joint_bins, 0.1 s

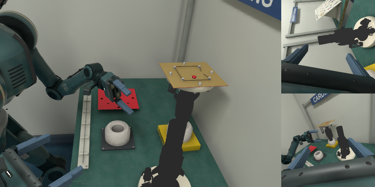R joints -22 28 70 128 -59 80 -36, 292 -382 1094, 76 65 -7, 64 -76 -9, 110. L joints 22 7 -33 117 34 -52 62, 480 -71 1012, 59 -79 -19, 17 34 -92, 110. Torso joints 374. Base. Camera 380 -777 1505, 16 83 -54, 99 -15 7

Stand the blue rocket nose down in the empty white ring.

128 128 128 128 128 128 128 255 128 125 119 122 106 137 118 255 128 128 128 128
